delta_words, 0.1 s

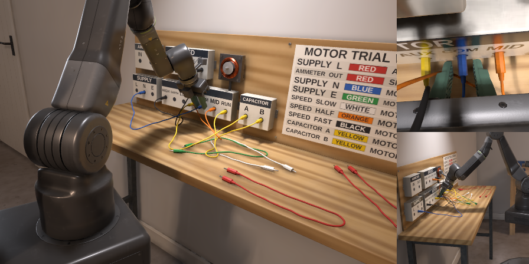R 21 272 1060, 34 82 45, 80 0 -60, 27. Base. Camera 1187, 2 34 94, 100 -5 0

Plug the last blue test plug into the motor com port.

R left 11 up 30 near 14 ccw 3 open 3
